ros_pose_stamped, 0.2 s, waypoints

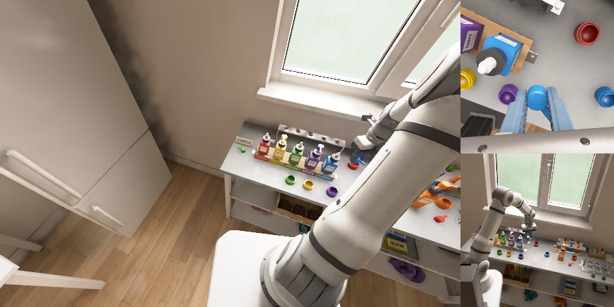R 492 -297 158, 0 0 -100, 26 -96 0, 23. Base. Camera -2 159 750, 61 7 -79, 12 -99 0
pose: {position: {x: 0.4923, y: -0.2966, z: 0.1579}, orientation: {x: -0.991, y: -0.133, z: 0.000, w: 0.000}}
gripper: {position: 0.0229}
base: {forward: 0.0000, left: 0.0000, turn_left: 0.000}

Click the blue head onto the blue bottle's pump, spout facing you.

pose: {position: {x: 0.5013, y: -0.2774, z: 0.1797}, orientation: {x: -0.997, y: 0.072, z: 0.000, w: 0.000}}
gripper: {position: 0.0001}
base: {forward: -0.0001, left: 0.0000, turn_left: 0.000}
